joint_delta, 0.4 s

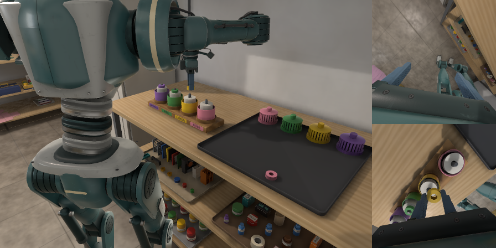R joints 87 50 -96 105 -94 83 -51, 449 -222 162, 0 0 -100, -96 -29 0, 33. L joints -20 116 22 137 -73 73 -126, 302 285 257, 0 0 -100, 0 -100 0, 110. Torso joints 469. Base. Camera -576 -379 502, 88 16 -45, 16 -99 -2

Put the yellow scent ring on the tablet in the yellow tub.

R492472501462496493492494 L500499500500500500499500 B500500500
